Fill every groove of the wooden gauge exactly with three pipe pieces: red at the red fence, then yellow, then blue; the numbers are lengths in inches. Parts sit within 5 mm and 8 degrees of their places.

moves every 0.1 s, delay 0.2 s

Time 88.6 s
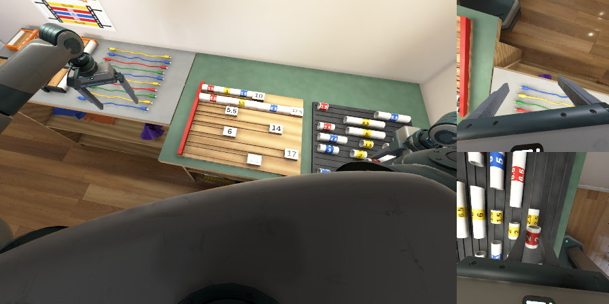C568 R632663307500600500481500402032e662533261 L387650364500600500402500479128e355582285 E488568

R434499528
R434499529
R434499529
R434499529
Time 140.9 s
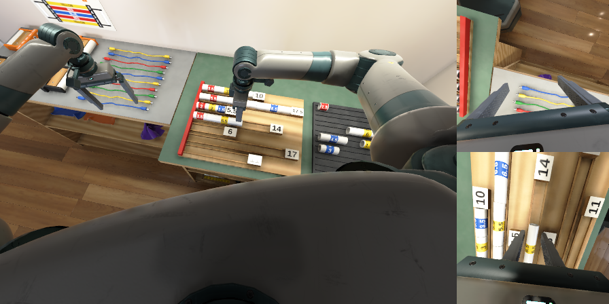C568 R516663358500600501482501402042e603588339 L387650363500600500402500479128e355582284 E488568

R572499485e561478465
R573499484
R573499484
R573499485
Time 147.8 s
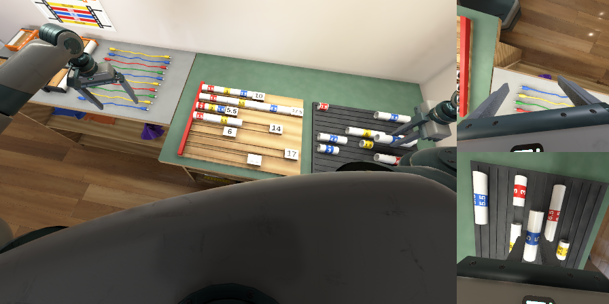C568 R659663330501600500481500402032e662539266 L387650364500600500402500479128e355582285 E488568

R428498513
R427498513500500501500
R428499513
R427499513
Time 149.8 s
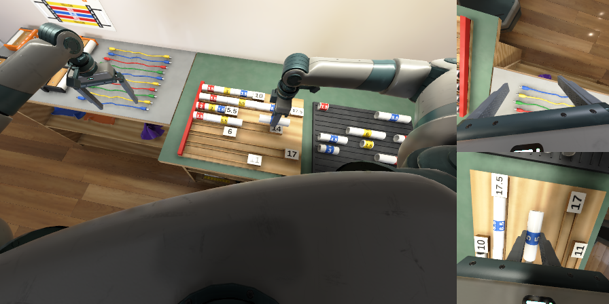C568 R541664353501600500480500402032e621583329 L387650363500600500402500479128e355582284 E488568

R476507503
hold
hold
hold
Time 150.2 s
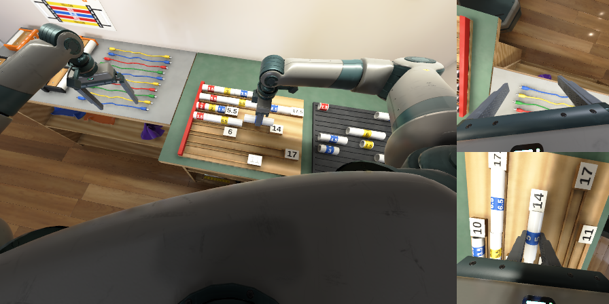C568 R531667355501600500481500402032e612588334 L387650363500600500402500479128e356582284 E488568

hold
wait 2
R502499500
hold
hold
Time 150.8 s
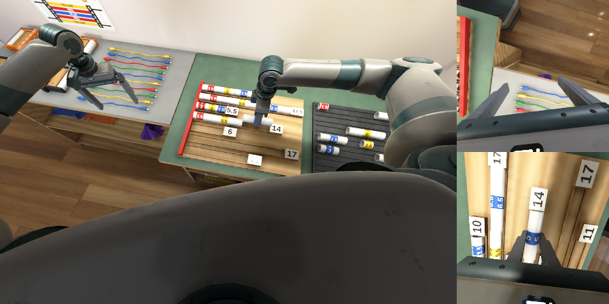C568 R530667355500600500481500402032e612588334 L387650363500600500402500479128e356582284 E488568

R501499499
hold
hold
R500505498
R499510497
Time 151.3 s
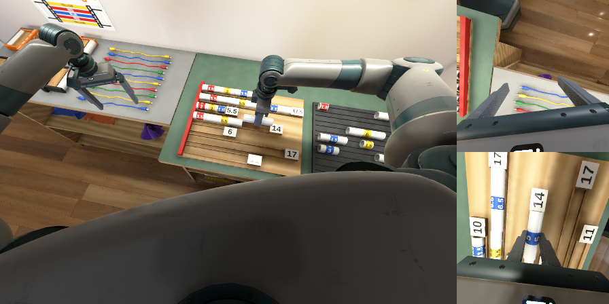C568 R531667355500600500481500402032e612587334 L387650363500600500402500479128e356582284 E488568

R498513497
R497513499
R498513500
R498514500
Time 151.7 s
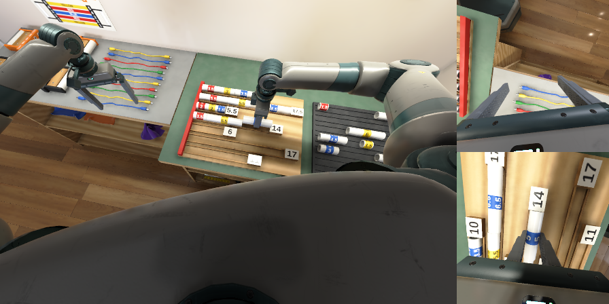C568 R530671355500600500481500402032e611590333 L387650363500600500402500479128e356582284 E488568

R499514499
R500514499
R500511499
R501507499500500500510
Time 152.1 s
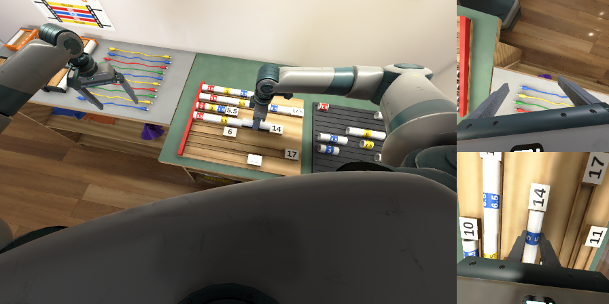C568 R530676355500600500481500402032e610592333 L387650363500600500402500479128e356582284 E488568

R500503499
hold
hold
hold
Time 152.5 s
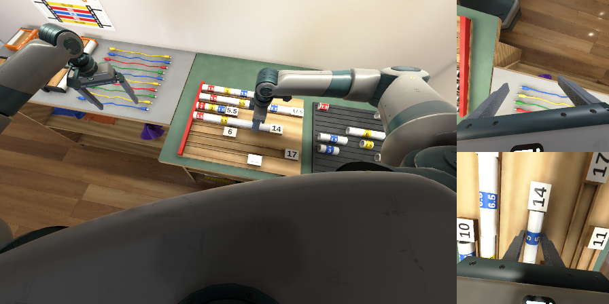C568 R530678355500600500481500402042e610593332 L387650363500600500402500479128e356582284 E488568

hold
R501489499
R502478500
R511464503
R523459507
R540465511
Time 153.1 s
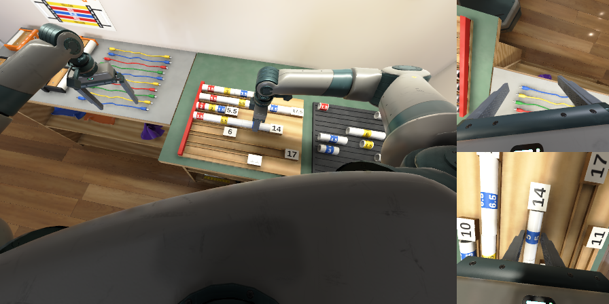C568 R530674355500600500481500402042e611590333 L387650363500600500402500479128e356582284 E488568

R553476515500499500500
R561488518e540474479
R563494519
R564497520
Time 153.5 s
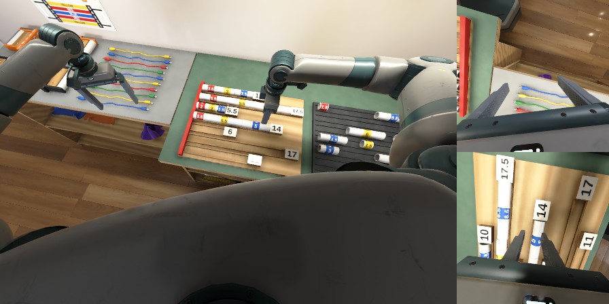C568 R543664359500600500481500402042e623582328 L387650363500600500402500479128e356582284 E488568

R564499519
R564499519
R564499519
R564499519
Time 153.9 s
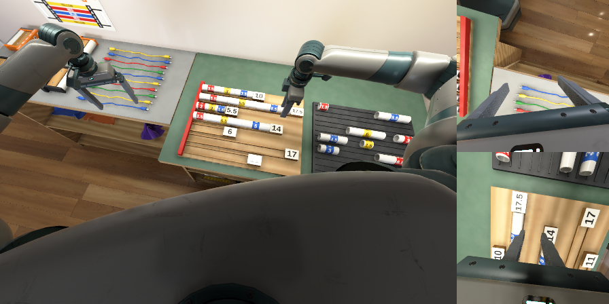C568 R564663366500600500481500402042e634575320 L387650363500600500402500479128e355582284 E488568

R564499520
R564499519
R564500519
R563503519e509492490
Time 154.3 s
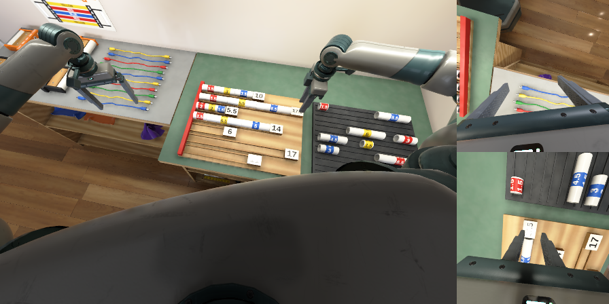C568 R585663373500600499481499402042e641570312 L387650363500600500402500479128e355582284 E488568

R558507518e506494493
R548509514
R534509510
R519505505
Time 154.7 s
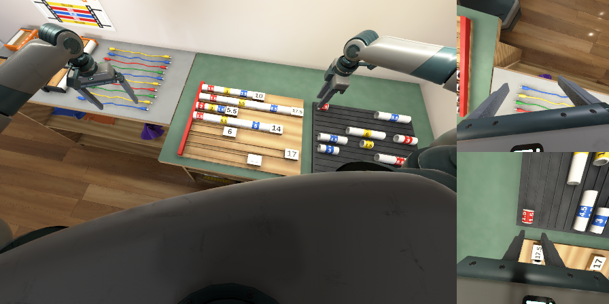C568 R605665379500600499481499402042e644568309 L387650363500600500402500479128e355582284 E488568

hold
hold
hold
hold
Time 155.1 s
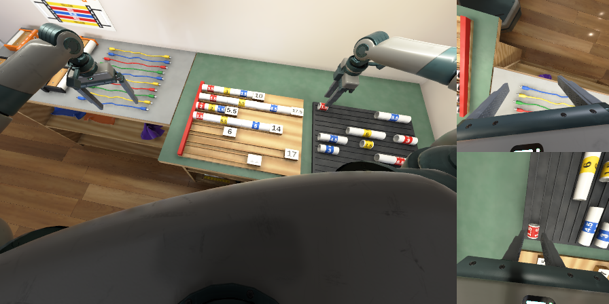C568 R612667381500600500481500402042e644568309 L387650363500600500402500479128e355582284 E488568

hold
hold
R499499498
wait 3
R499508498
R499517498
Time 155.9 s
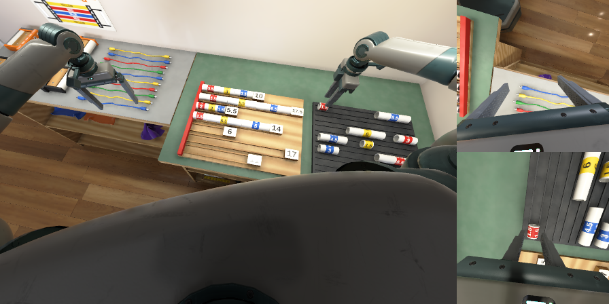C568 R612667381500600500481500402042e644568309 L387650363500600500402500479128e355582284 E488568

R499524498500499500500
R499525499
R499520499
R499515499
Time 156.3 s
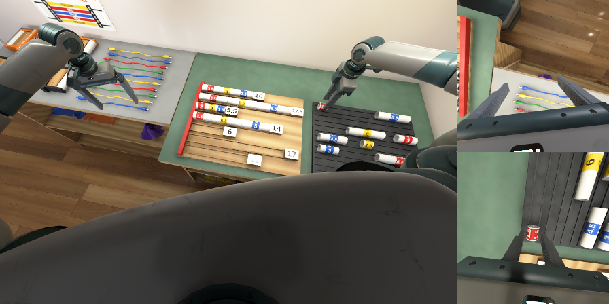C568 R612672381500600500482500402042e643571310 L387650363500600500402500479128e355582284 E488568

R499507499
hold
hold
R500499499500500500480
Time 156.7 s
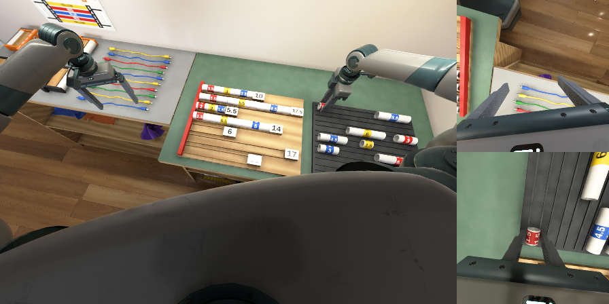C568 R612678381500600500482500402042e642573310 L387650363500600500402500479128e355582284 E488568

hold
hold
hold
hold
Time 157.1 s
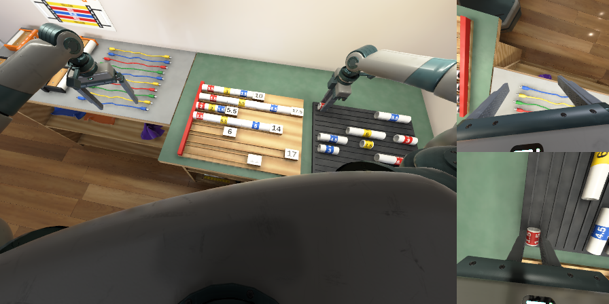C568 R612678381500600500482500402032e642573310 L387650363500600500402500479128e355582284 E488568

hold
R499487499
R497475498
R485462496
R469458493
R451466490500501500500
R439478489500502500500e489500516
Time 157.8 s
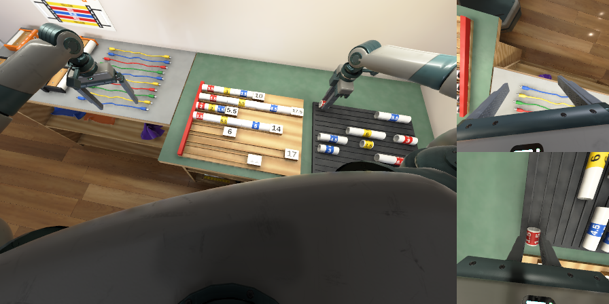C568 R609670380500600500482500402032e644569309 L387650363500600500402500479128e355582284 E488568

R432490488
R430496487
R429498486
R429499486
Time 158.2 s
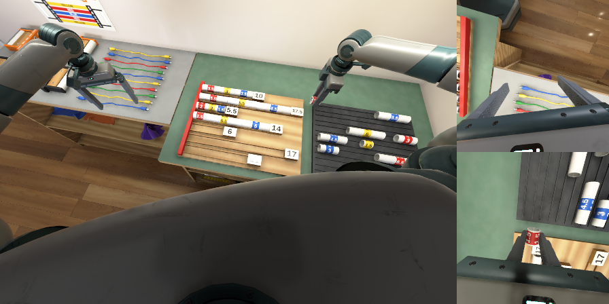C568 R590663377500600500480500402032e640570314 L387650363500600500402500479128e355582284 E488568

R429499486
R430499487e465516531
R429499487
R430499487
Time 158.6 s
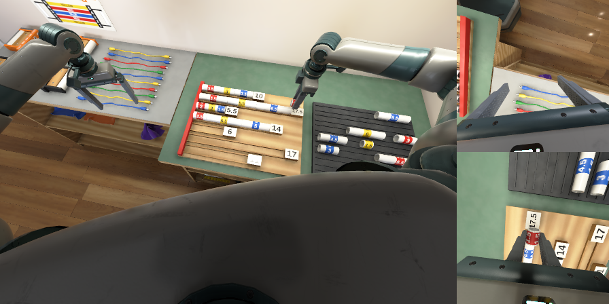C568 R567663373500600500480500402032e630576323 L387650363500600500402500479128e355582284 E488568

R429499486
R430499486
R430499486
R430499487e445515528
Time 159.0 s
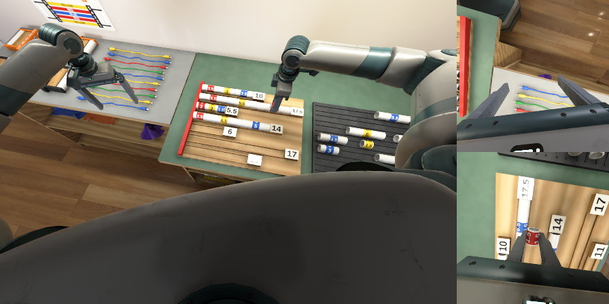C568 R544663369500600500480500402032e617582333 L387650363500600500402500479128e355582284 E488568

R430499487
R429499487
R430499486
R430499487
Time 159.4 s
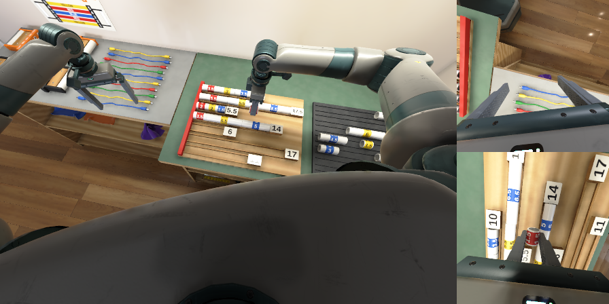C568 R520663365500600500480500402032e599587342 L387650363500600500402500479128e356582284 E488568

R430498487
R430499487
R430499486e433507510
R431500486e432505507
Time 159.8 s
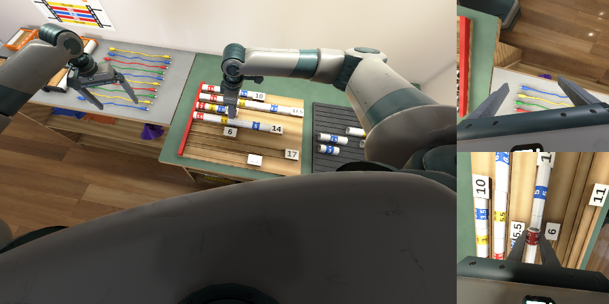C568 R497663361500600500480500402032e578591347 L387650363500600500402500479128e356582284 E488568

R432503487
R435506487
R447509489
R461509492
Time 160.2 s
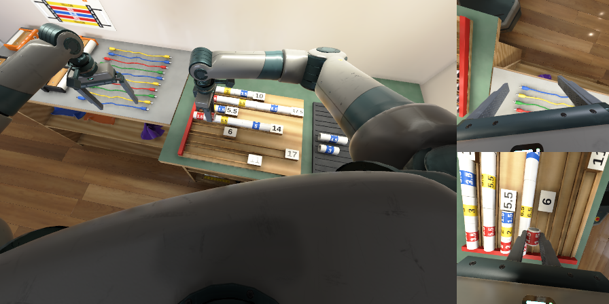C568 R474664357501600500480500402032e555593348 L387650363500600500402500479128e356582284 E488568

R479506495
R491503497
hold
hold
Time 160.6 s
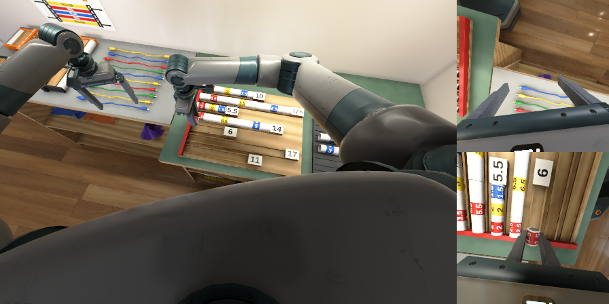C568 R461667354501600500480500402032e546595347 L387650363500600500402500479128e356582284 E488568

hold
hold
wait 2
R502498500
hold
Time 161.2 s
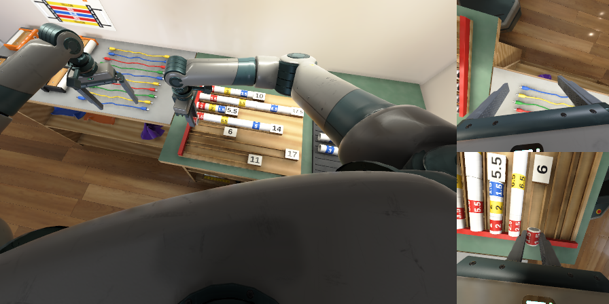C568 R461667354500600500480500402032e546595347 L387650363500600500402500479128e356582284 E488568

R502499500
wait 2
R502507499
R502515499
R502521498
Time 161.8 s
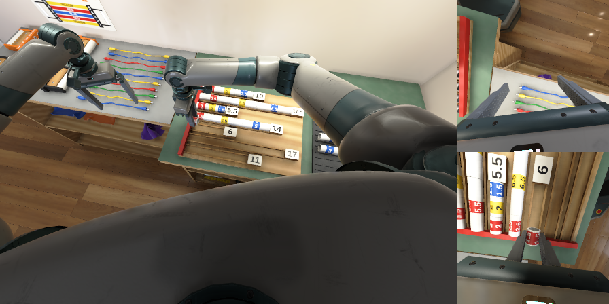C568 R461667354500600500480500402032e546595347 L387650363500600500402500479128e356582284 E488568

R501522499
R500519499
R499515499
R499510500
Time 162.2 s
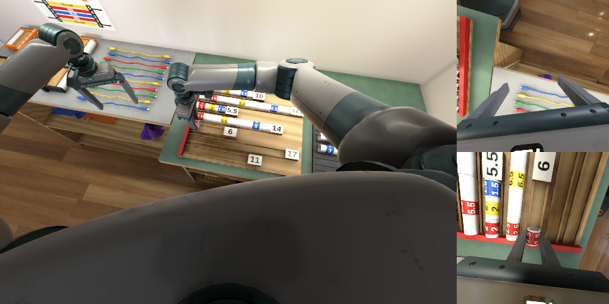C568 R461675354500600500480500402032e545599345 L387650363500600500402500479128e356582284 E488568

R500506500500500500510
hold
hold
R501500499
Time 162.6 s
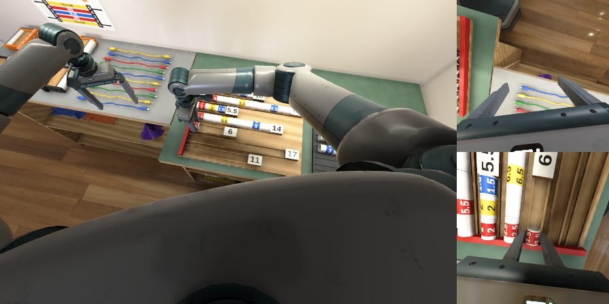C568 R461678354500600500480500402042e544600344 L387650363500600500402500479128e356582284 E488568

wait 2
R501487499
R504474499
R516461498e518481512
R533458496
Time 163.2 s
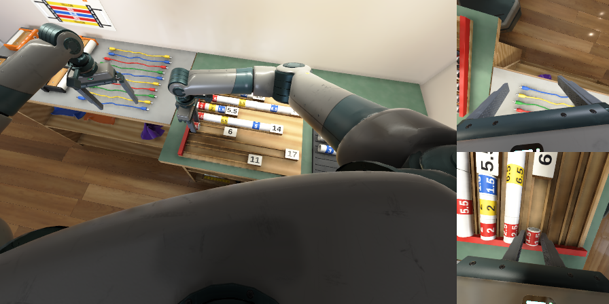C568 R461676354500600500480500402042e545599345 L387650363500600500402500479128e356582284 E488568

R551467493500498500500
R563479491
R570491490
R572496490499499500500
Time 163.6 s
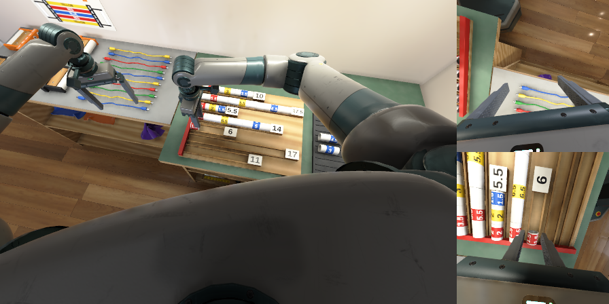C568 R471664353500600501481501402042e559594348 L387650363500600500402500479128e356582284 E488568

R573499490
R573499490
R573500490e569490484
R573500490
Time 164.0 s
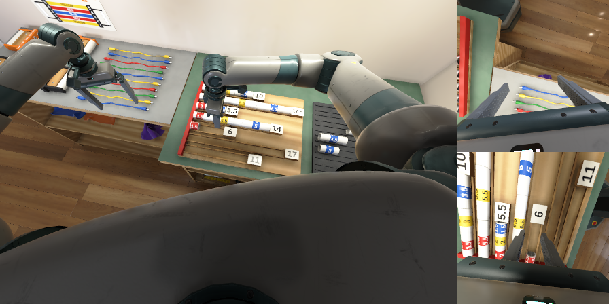C568 R494663350499600500483500402042e583593345 L387650363500600500402500479128e356582284 E488568

R573500491
R572499490
R572499490
R572499490
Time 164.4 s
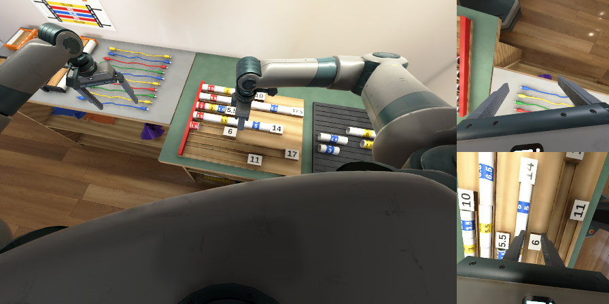C568 R518663348500600500483500402042e606588337 L387649363500600500402500479128e356582284 E488568

R572499490
R572499491
R571499490
R571500490e551469456
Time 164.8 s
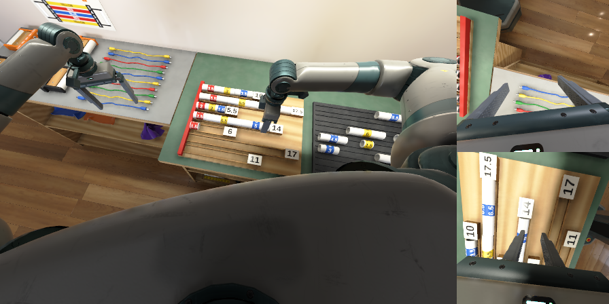C568 R542662345500600500483500402042e627581325 L387649363500600500402500479128e355582284 E488568

R571499490
R572499491
R572499491
R572499490
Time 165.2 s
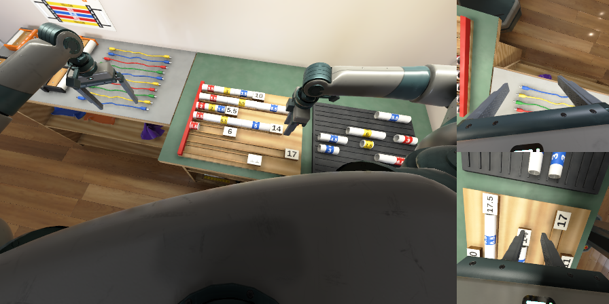C568 R565663342500600500483500402042e643571309 L387650363500600500402500479128e355582284 E488568

R571499490
R571499490
R571499491
R571499491
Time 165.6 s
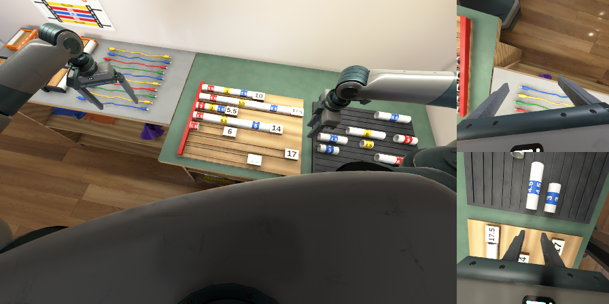C568 R589663339500600500483500402042e654560293 L387650363500600500402500479128e355582284 E488568

R571499490
R571498490
R571499490
R571500491
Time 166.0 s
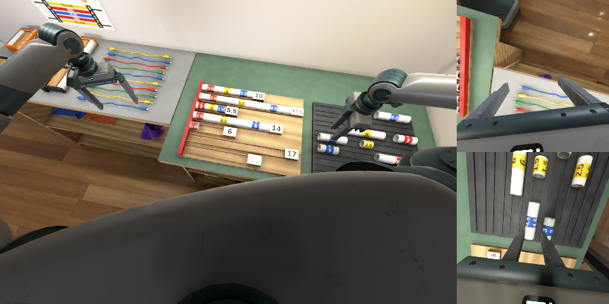C568 R612663337499600500483499402042e660550279 L387650364500600500402500479128e355582284 E488568

R570503491
R567506491
R555508492
R541509494e502500493
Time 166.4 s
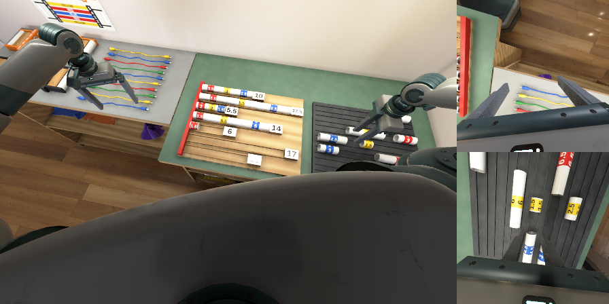C568 R636664334499600499483499402042e661543271 L387650364500600500402500479128e355582284 E488568

R523506496e501504496
R510502498501500499500e500503499
hold
R500499498
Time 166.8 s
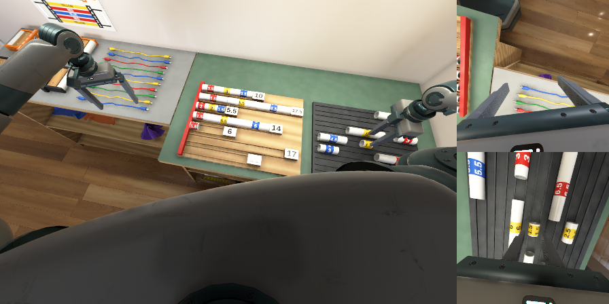C568 R649667332499600500483500402042e661543269 L387650364500600500402500479128e355582284 E488568

hold
hold
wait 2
R498499499
hold
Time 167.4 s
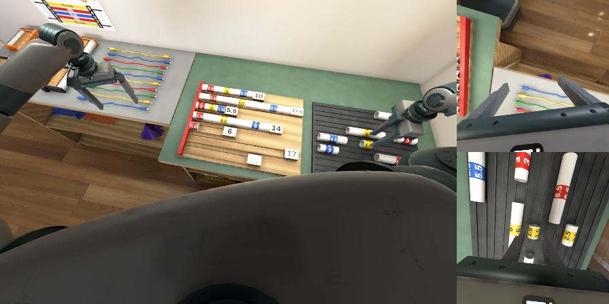C568 R650667332500600500483500402042e661542269 L387650364500600500402500479128e355582284 E488568

hold
R498498499
hold
hold
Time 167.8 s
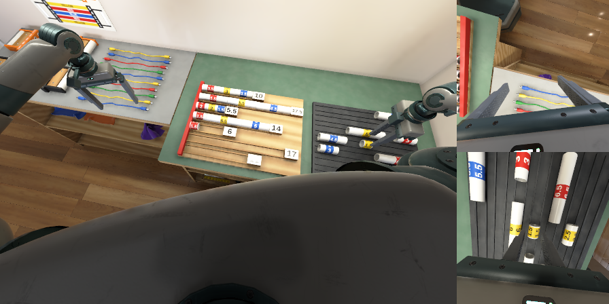C568 R649667332500600500483500402042e661543270 L387650364500600500402500479128e355582284 E488568

hold
R500508498
R500517497500501500500
R500525496
R500526497
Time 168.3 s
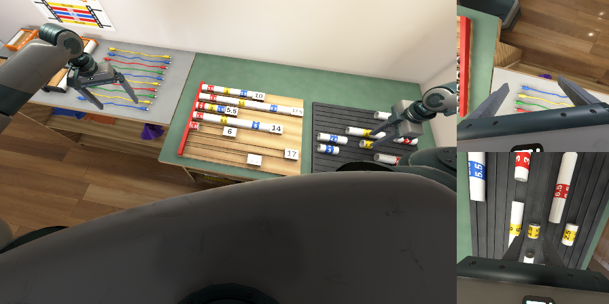C568 R649668332500600500483500402042e661543271 L387650364500600500402500479128e355582284 E488568

R500521498
R499514499
R499507499
hold
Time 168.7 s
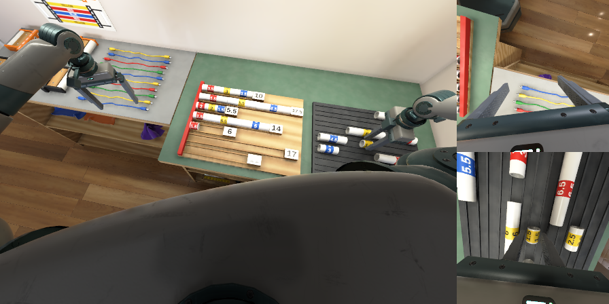C568 R649676331500600500482500402042e661547274 L387650364500600500402500479128e355582284 E488568

hold
R500499499500500500480
hold
hold
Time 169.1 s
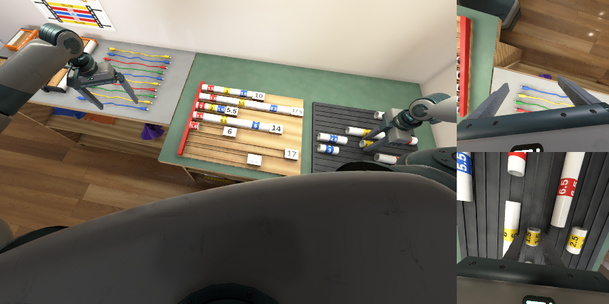C568 R649678332500600500482500402042e661548275 L387650364500600500402500479128e355582284 E488568

R499499499
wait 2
R499487499
R496474499
R484461501
